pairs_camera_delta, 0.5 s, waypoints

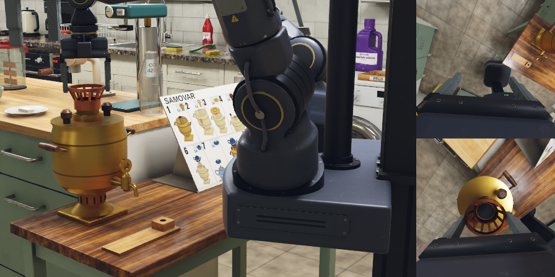R -301 -128 1545, 0 97 23, 99 -4 17, 91. L -288 -172 1046, 0 97 23, 27 -22 94, 110. Base. Camera 1289, 0 -97 -23

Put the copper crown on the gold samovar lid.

R: position x=-1 y=+12 z=+3 grip=-10 | L: position x=+0 y=+0 z=+0 | base forward=+0 left=+0 turn_left=+0.0
